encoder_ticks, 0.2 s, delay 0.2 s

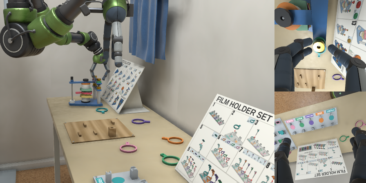R joints 38 -4 135 -35 -105 -138, 301 -469 402, 0 1 -100, 14 99 1, 126, tips 0 -75 146, 12 74 147, -12 74 147. L joints 41 17 69 30 -62 125, 506 529 170, -5 0 -100, 99 -10 -5, 33, tips 0 25 146, 12 -24 147, -12 -25 147. Torso joints 840. Base. Camera 87 -1195 481, 35 91 -22, 93 -35 3
2482,1998,3589,1649,848,483,126,0,-75,146,12,74,147,-12,74,147,2513,2238,2838,2390,1339,3473,33,0,25,146,12,-24,147,-12,-25,147,840,0,0,2048

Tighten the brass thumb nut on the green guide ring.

2482,1998,3589,1649,848,483,126,0,-75,146,12,74,147,-12,74,147,2484,2205,2881,2215,1463,3814,32,0,25,146,12,-24,147,-12,-25,147,840,0,0,2048
